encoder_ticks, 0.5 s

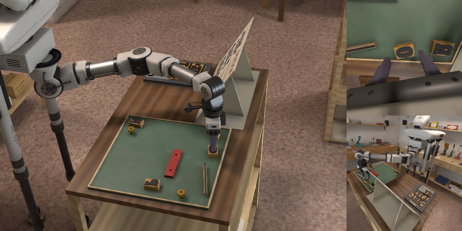R joints -26 98 87 61 84 97 128, 886 -59 71, 0 -1 -100, -28 96 -1, 62. Torso joints 611. Base. Camera 1181 -1363 1226, -25 75 -61, 96 28 -5
1753,3168,3034,2743,3000,3147,3501,62,611,0,0,2048

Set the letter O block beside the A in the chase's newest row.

1749,3162,3038,2751,3008,3135,3499,62,611,0,0,2048
